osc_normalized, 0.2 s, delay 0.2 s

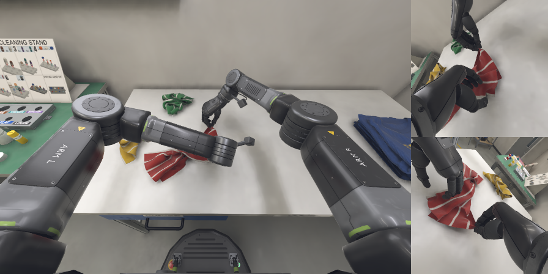R 587 -27 865, 0 0 -100, -26 97 0, 0, tips 16 43 125, 19 54 125, 5 51 126, -12 47 122, -28 49 109. L 434 -23 841, 4 0 -100, -94 -34 -4, 37, tips 15 -21 124, 21 -73 125, 4 -73 125, -13 -74 122, -28 -76 109. Base. Head 0 47. Camera 100 0 1361, 64 0 -77, 0 -100 0

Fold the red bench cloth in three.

[0.000, 0.000, 0.000, 0.000, 0.000, 0.000, 1.00, 0.000, 0.000, 0.000, 0.000, 0.000, 0.000, 0.000, 0.000, 0.000, 0.000, 0.000, 0.000, 0.000, 0.000, 0.000, 0.003, -0.001, -0.031, 0.001, 0.002, 0.011, 0.23, 0.000, 0.000, 0.000, 0.000, 0.000, 0.000, 0.000, 0.000, 0.000, 0.000, 0.000, 0.000, 0.000, 0.000, 0.000, 0.000, 0.000, 0.000, 0.000, 0.000]
